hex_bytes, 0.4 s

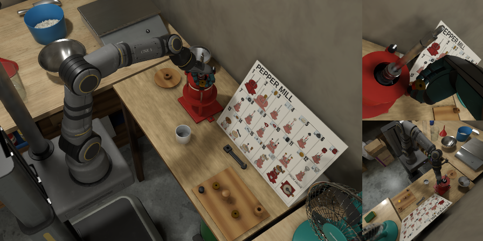R 75 979 867, 2 100 0, 100 -2 -5, 18, tips 12 23 104, 18 54 105, 3 54 105. Base. Camera 1183, 0 81 58, 100 0 0

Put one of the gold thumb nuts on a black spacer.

8028018387FD7FD880F62800800800800800800800800800800800800
